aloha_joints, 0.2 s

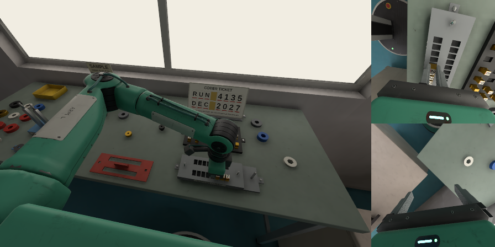R joints 99 91 -83 110 -85 106 -124, 429 -549 231, -1 -1 -100, 58 81 -1, 110. L joints 88 12 -99 116 83 -82 14, 395 -46 56, 0 0 -100, 100 -1 0, 15. Torso joints 626. Base. Camera 134 11 569, 69 12 -72, 17 -99 0
[1.529, 0.216, -1.730, 2.032, 1.454, -1.435, 0.244, 0.14, 1.733, 1.582, -1.446, 1.924, -1.477, 1.844, -2.165, 1.00, 0.626, 0.000, 0.000, 0.000]

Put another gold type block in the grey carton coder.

[1.522, 0.220, -1.734, 2.033, 1.443, -1.426, 0.244, 0.08, 1.732, 1.582, -1.446, 1.923, -1.477, 1.844, -2.166, 1.00, 0.626, 0.000, 0.000, 0.000]
